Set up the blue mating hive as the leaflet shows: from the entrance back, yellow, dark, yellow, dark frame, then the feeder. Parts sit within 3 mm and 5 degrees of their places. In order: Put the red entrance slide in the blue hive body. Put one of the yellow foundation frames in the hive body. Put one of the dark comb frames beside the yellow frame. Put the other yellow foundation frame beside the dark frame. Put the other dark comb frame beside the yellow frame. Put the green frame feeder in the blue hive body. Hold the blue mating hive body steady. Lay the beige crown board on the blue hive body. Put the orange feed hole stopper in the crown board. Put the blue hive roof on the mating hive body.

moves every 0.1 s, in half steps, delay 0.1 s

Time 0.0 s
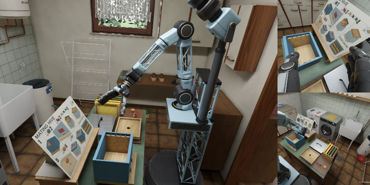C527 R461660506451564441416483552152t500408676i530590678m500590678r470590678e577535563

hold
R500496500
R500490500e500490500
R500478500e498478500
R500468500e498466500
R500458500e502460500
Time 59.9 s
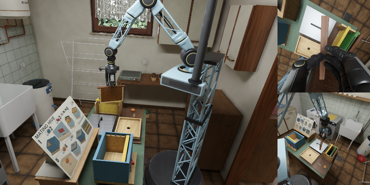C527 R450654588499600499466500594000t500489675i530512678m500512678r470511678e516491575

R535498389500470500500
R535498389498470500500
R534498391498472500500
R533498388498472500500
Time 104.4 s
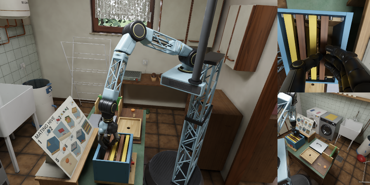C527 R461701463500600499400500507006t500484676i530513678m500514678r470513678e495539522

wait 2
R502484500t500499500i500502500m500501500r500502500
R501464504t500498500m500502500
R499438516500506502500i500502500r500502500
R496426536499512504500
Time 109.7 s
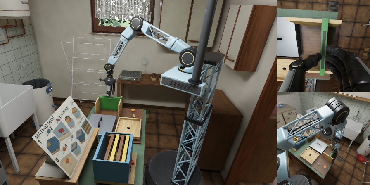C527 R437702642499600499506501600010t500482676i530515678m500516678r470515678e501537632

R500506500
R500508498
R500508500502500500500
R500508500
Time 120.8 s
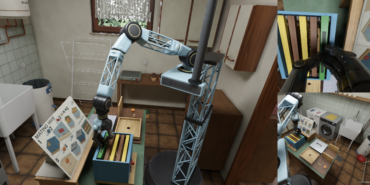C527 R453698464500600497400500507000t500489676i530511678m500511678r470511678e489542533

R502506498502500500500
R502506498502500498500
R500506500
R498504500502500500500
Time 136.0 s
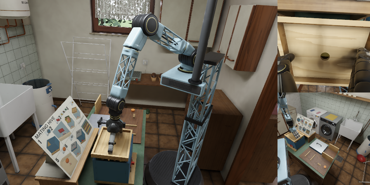C527 R469696460495600496506504600152t500398666i530611668m500611668r470611668e510526507

Ri500520475m500520476r500520476
Rt500455458i500520475m500520476r500520476
Ri500520475m500520476r500520476
Rt500455458i500520475m500520476r500520476
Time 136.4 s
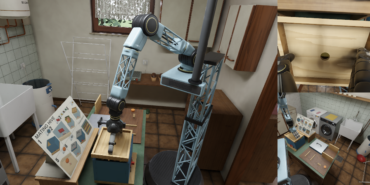C527 R469696460494600496506504600152t500398666i530611668m500611668r470611668e510527507

Ri500520475m500520476r500520476
Rt500455458i500520475m500520476r500520476
Ri500520475m500520476r500520476
Rt500455458i500520475m500520476r500520476
Ri500520475m500520476r500520476
Rt500455458i500520475m500520476r500520476
Ri500520475m500520476r500520476
Rt500455458i500520475m500520476r500520476
Ri500520475m500520476r500520476
Rt500455458i500520475m500520476r500520476
Ri500520475m500520476r500520476
Rt500455458i500520475m500520476r500520476
Ri500520475m500520476r500520476
Rt500455458i500520475m500520476r500520476
Ri500520475m500520476r500520476
Rt500455458i500520475m500520476r500520476
Ri500520475m500520476r500520476
Rt500455458i500520475m500520476r500520476
Ri500520475m500520476r500520476
Rt500455458i500520475m500520476r500520476
Ri500520475m500520476r500520476
Rt500455458i500520475m500520476r500520476
R502496502500502500500i500520475m500520476r500520476
R502496502498502500500t500455458i500520475m500520476r500520476
Ri500520475m500520476r500520476
R502502502t500455458i500520475m500520476r500520476
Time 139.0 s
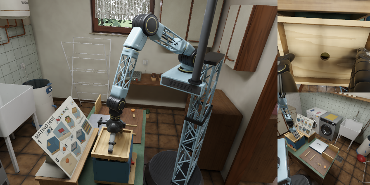C527 R470696460495600495507505600152t500398666i530611668m500611668r470611668e510526507

R502508500i500520475m500520476r500520476
R502510500t500455458i500520475m500520476r500520476
R503506503i500520475m500520476r500520476
R505502505t500455458i500520475m500520476r500520476
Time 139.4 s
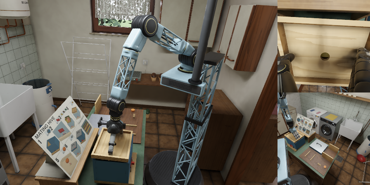C527 R470698460495600495507505600152t500398666i530611668m500611668r470611668e509528507

R508500508i500520475m500520476r500520476
R510500510t500455458i500520475m500520476r500520476
R510500510500500498500i500520475m500520476r500520476
R507504508503500497500t500455458i500520475m500520476r500520476
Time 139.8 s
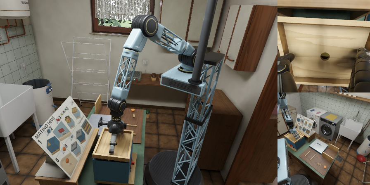C527 R471698462495600496507505600152t500398666i530611669m500611668r470611668e509528507

R503508505503502495500i500520475m500520476r500520476
R503510505505500495500i500520474m500521476r500521476
R503508505503500495500i500520474m500521476r500521476
Rt500456459i500521475m500521476r500521476
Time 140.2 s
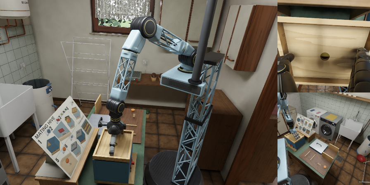C527 R471700462498600498507502600152t500398665i530610669m500610669r470610669e508530507

Rt500456459i500521474m500521476r500521476
Rt500456459i500521474m500521476r500521476
Rt500456459i500521474m500521476r500521476
Rt500456459i500521474m500521476r500521476
Rt500456459i500521474m500521476r500521476
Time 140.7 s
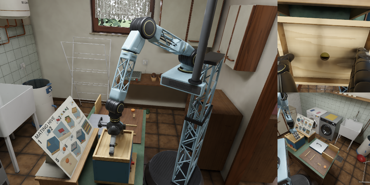C527 R471700462499600499507501600152t500397665i530610669m500610669r470610669e507531508

Ri500521474m500521476r500521476
Rt500456459i500521474m500521476r500521476
Ri500521474m500521476r500521476
Rt500456459i500521474m500521476r500521476
Ri500521474m500521476r500521476
Rt500456459i500521474m500521476r500521476
Ri500521474m500521476r500521476
Ri500521474m500521476r500521476
Rt500456459i500521474m500521476r500521476
R502500502i500521474m500521476r500521476
R498500500502502498500i500521474m500521476r500521476
R497500497t500456459i500521474m500521476r500521476
Ri500521474m500521476r500521476
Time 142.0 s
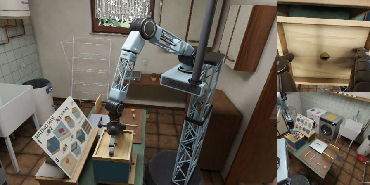C527 R471700462500600499507501600152t500397665i530610669m500610669r470610669e507531507

R500500500500500500500i500521474m500521476r500521476
Rt500456459i500521474m500521476r500521476
Ri500521474m500521476r500521476
Ri500521474m500521476r500521476
Rt500456459i500521474m500521476r500521476
Ri500521474m500521476r500521476
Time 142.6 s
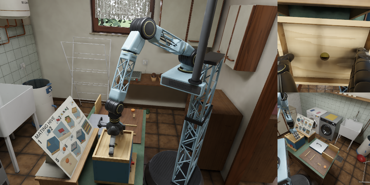C527 R471700462499600499507501600152t500397665i530610669m500610669r470610669e507531507

Ri500521474m500521476r500521476
Rt500456459i500521474m500521476r500521476
Ri500521474m500521476r500521476
Ri500521474m500521476r500521476
Rt500456459i500521474m500521476r500521476
Ri500521474m500521476r500521476
Rt500488495i500510491m500508493r500508493
Rt500503505i500505496m500505496r500505496
Rt500503505
hold
Rm500505497r500505497
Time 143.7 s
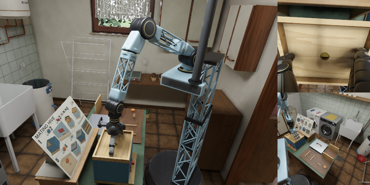C527 R471700461499600499507501600152t500398669i530609669m500609669r470610669e507531507

R500502502t500503503i500504497m500504498
Rt500505504i500505496m500504497
Rt500506505
hold
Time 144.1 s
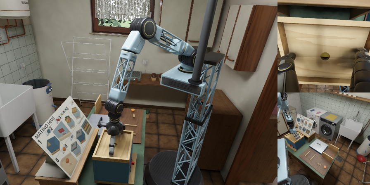C527 R471700461499600499507501600152t500400671i530610669m500611668r470611668e507531507

Ri500501500m500504497
Rt500505503r500504497
Rt500504502
Rr500504497
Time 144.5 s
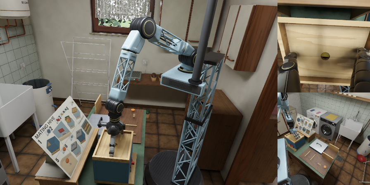C527 R471700461499600498507502600152t500402674i530610669m500611668r470612667e507531508

R501498504t500506502i500477510m500476510r500476511
R501478504t500510502i500474510m500473510r500472511
R500454508t500512502i500475508m500473508r500472509
R501428523502500502500t500505500i500489502m500488502r500490502e519440527
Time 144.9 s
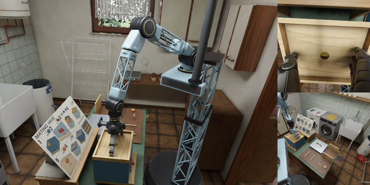C527 R471698462499600498507502600152t500408675i530594676m500594676r470594676e507529508

R503424550501500504500t500496500i500494500m500494500r500495500e522426538
R504452585503500507500t500492499i500494500m500494500r500495500e521436537
R508484606502500509500t500496500i500491500m500492500r500491500e516454530
R507500616502500509500t500503500i500490500m500490500r500490500
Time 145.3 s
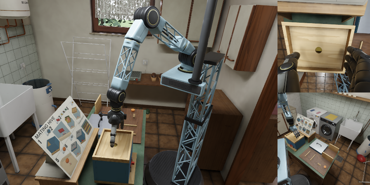C527 R471685471496600499507501600147t500408676i530580678m500579678r470580678e512516515

R505500616502500509500t500508501i500489500m500489500r500490500
R507502618502500511500t500510500i500489500m500489500r500490500
R507500616502500511500t500511500i500489500m500489500r500489500
R507502616502500511500t500511499i500489500m500489500r500489500
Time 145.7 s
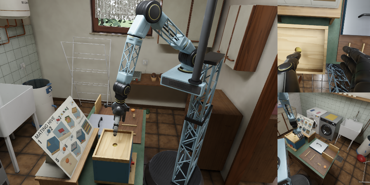C527 R472685495489599500507501600129t500414676i530566678m500566678r470568678e514509519

R505502616502500511500t500511500i500489500m500489500r500488500
R507504616502500509500t500511500i500489500m500489500r500489500
R509506617502500509500t500512500i500489500m500489500r500488500
R511508617502500509500t500512500i500488500m500488500r500489500e495508493
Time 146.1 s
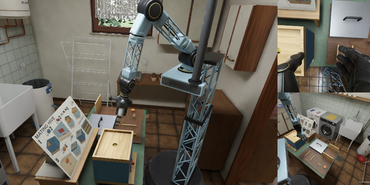C527 R474686519482598500507501600103t500427676i530553678m500553678r470554678e515506522

R514512616502500509500t500513500i500488500m500488500r500488500e492518488
R516516612502500509500t500513500i500488500m500488500r500489500e483526492
R516520612504502509500t500513500i500489500m500495500r500488500e474534498
R516522612503502507500t500512500i500495500m500495500r500495500e465542503
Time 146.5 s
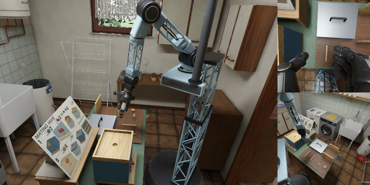C527 R477689542477597501506501600074t500441676i530539678m500538678r470540678e513509523

R519528611503500507500t500511500i500496500m500496500r500495500e457550509
R523532609503500507500t500511500e451558516
R523534609t500511500e448564523
R526536608503502505500t500512500e444570531
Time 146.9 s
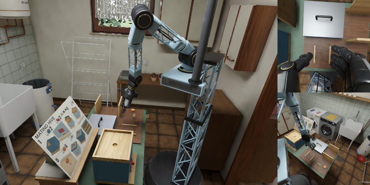C527 R481694565472596502506500600056t500454676i530532678m500533678r470533678e504519526

R526540604t500507498i500496499m500495499r500496499e444576539
R531544603503500505500t500502499i500500499m500499500r500499500e443582545
R531546601t500502500i500501500r500501500e444584551
R531546601502502502500m500502500e448588560
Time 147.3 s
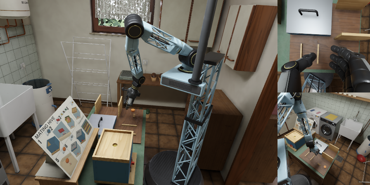C527 R486702587470595503507499600043t500464675i530530678m500530678r470530678e492534534

R531548601502502502500t500502500e451586565
R531548601e457588575
R531546601503500505500t500501500e462586580
R531546601e468582583
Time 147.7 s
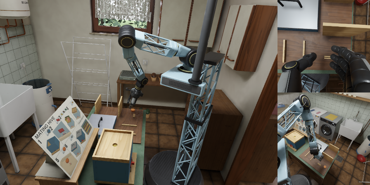C527 R492712608468595504507498600043t500465676i530532678m500532678r470532678e482551548

R530550599e474584582
R527556594502502502500e480586582
R523560581e486582573
R515556563e493574558
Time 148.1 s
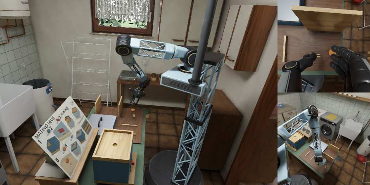C527 R499723628467594505508497600043t500466676i530532678m500532678r470532678e476569565

R509548543
R505536526
R503524513502500500500
R501510506
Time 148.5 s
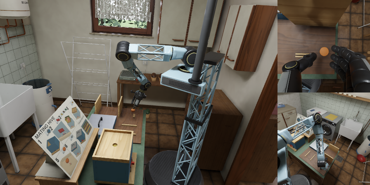C527 R501733638466594506508497600043t500466676i530532678m500532678r470532678e476581576

hold
hold
Rt500506500i500509500m500494500r500494500
Rt500512500i500515502m500492500r500489499
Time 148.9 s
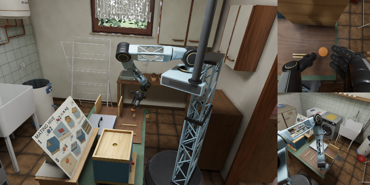C527 R501735639466594506508496600043t500466676i530532678m500532678r470532678e476583576

Ri500515502r500485496
Rt500507500i500515501m500497500r500486495
Ri500516500r500486495
Ri500516499r500486494
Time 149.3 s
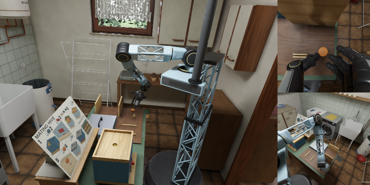C527 R501735639466594506508496600025t500477676i530551680m500525678r470516674e476582576

Ri500516499r500487494
Ri500516498r500487493
Ri500516497r500488492
Ri500515497r500488492
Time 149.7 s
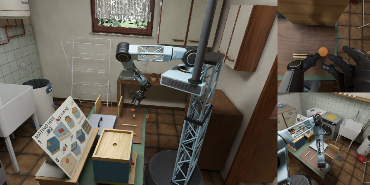C527 R501735639466594506508496600024t500477676i530571679m500525678r470499666e476582576

Ri500511497r500488491
Ri500508498r500489491
Ri500506499r500490491
Rr500490490
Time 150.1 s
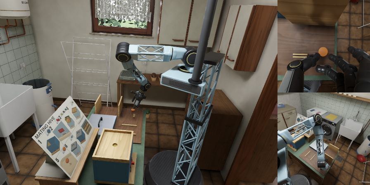C527 R501735639466594506508496600024t500477676i530584676m500525678r470485655e476582576

R500502500i500504500r500491490
Ri500504500r500494492
Ri500505499r500496493
Ri500505499r500498494
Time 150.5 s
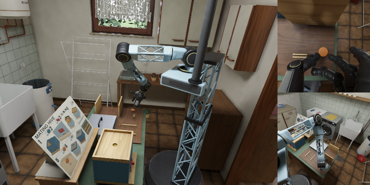C527 R501735639466594506508496600024t500477676i530590675m500525678r470475644e476583576

Ri500505499r500499495
Ri500505499r500499495
R498500500i500505498r500499495
R496504499i500505498r500500495
R494508499i500505498r500500495
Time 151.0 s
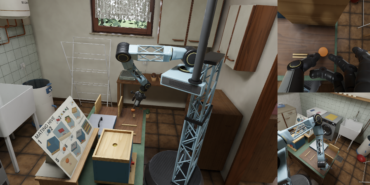C527 R501735639466594506508496600024t500477676i530597673m500525678r470474636e476583576

R494508501i500504499r500500495
R494508501i500504499r500500495
R494508501500500502500i500504498r500500495
R494508501i500505497r500500495e500512498
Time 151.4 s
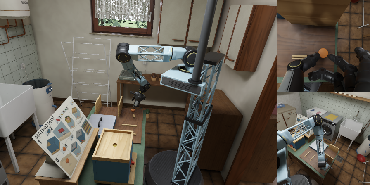C527 R500736639466594506508496600024t500477676i530604671m500525678r470473630e476583576

R494506501i500505497r500500495
R494508499r500501495
R494508499r500501495
R496508501r500501495
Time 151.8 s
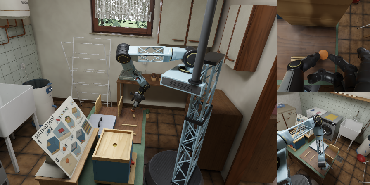C527 R498738639465594506508496600024t500477676i530609668m500525678r470474623e476585576

R498508502
R500508500r500500499
R500508500
R500508500
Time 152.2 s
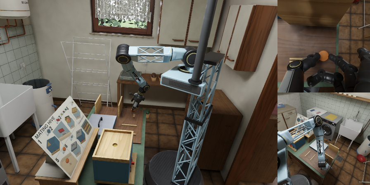C527 R498740639465594506508496600024t500477676i530609668m500525678r470475619e476586576

R500508500
R502508500
R500508500
R500506500e501510496
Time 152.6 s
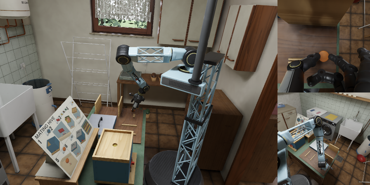C527 R498741639465594506508496600024t500477676i530609668m500525678r470475619e476588577

R500500500
hold
hold
hold
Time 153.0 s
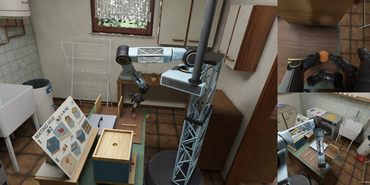C527 R498742639465594506508496600024t500477676i530609668m500525678r470475619e476588576

Rt500500501
hold
hold
Rt500502500m500498500e500496508
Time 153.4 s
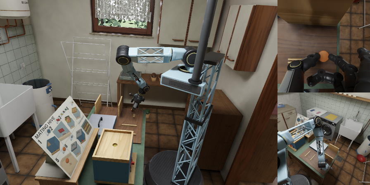C527 R498742639465594506508496600024t500477676i530609668m500525678r470475619e476588576

Rt500507500m500491500
Rt500512499m500491499
Rt500515498m500490499
Rt500516497m500488497
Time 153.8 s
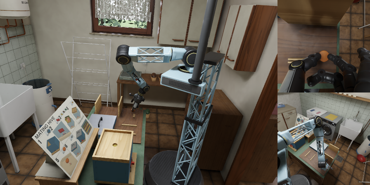C527 R498742639465593506508496600017t500481677i530609668m500522679r470475619e476587577

Rt500513496
Rt500509495
Rt500506494
Rt500502494
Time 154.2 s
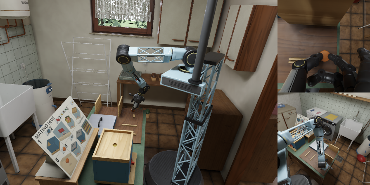C527 R498741638465593506508497600014t500486677i530609668m500523680r470475619e476587578

Rt500501494
hold
Rt500499504
Rt500506503
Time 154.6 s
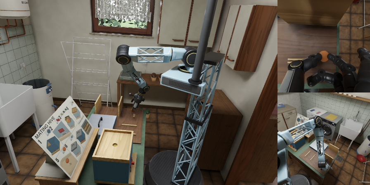C527 R498742639465593506508496600015t500482673i530609668m500521679r470475619e476587577

R500500498t500509503
R498488498t500509502
R499468496t500511500e498470491
R497436485t500511497e500440480
